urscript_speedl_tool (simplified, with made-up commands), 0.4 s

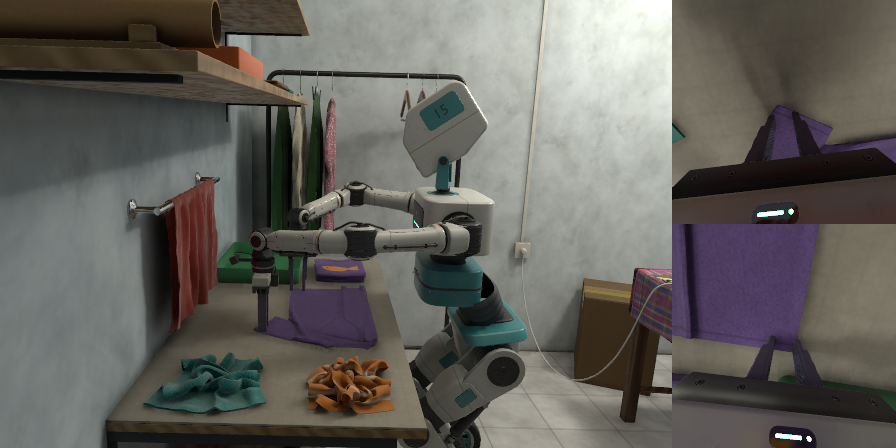R -122 612 1813, 0 100 0, -100 0 -3, 32. L -199 613 1462, 0 100 0, -3 0 100, 32. Base. Camera 1349, 1 20 98, 100 -3 0

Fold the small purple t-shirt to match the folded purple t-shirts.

right: speedl(in_tool([0.000, -0.002, 0.009, 0.00, 0.00, 0.00]), a=5)
right: rq_move(190)
left: speedl(in_tool([-0.004, -0.001, 0.008, 0.00, 0.00, 0.00]), a=5)
left: rq_move(192)
set_base([0.000, 0.000, 0.000])
